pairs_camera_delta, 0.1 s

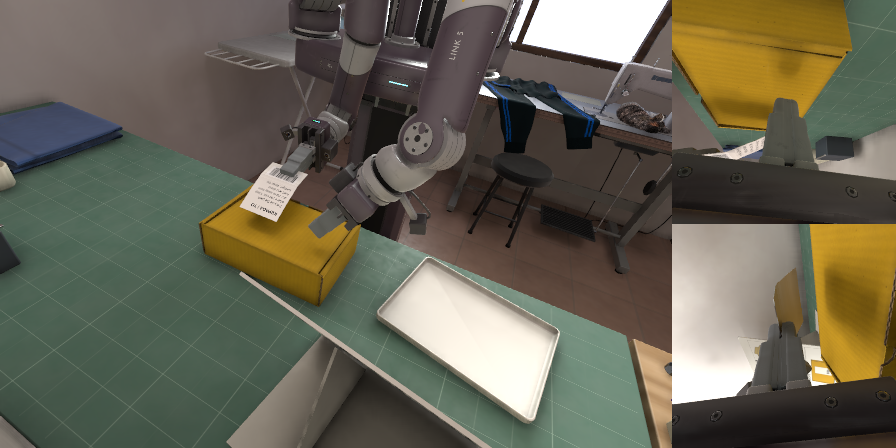R -86 -96 625, -43 66 -62, -4 67 74, 0. L -26 5 548, -64 47 61, -41 47 -78, 0. Base. Camera 1233, 12 -78 -62

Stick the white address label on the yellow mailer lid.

R: position x=+0 y=+0 z=+0 grip=+1 | L: position x=+0 y=+0 z=+0 rotation rx=+0.0 ry=+0.1 rz=-0.1 | base forward=+0 left=+0 turn_left=+0.0
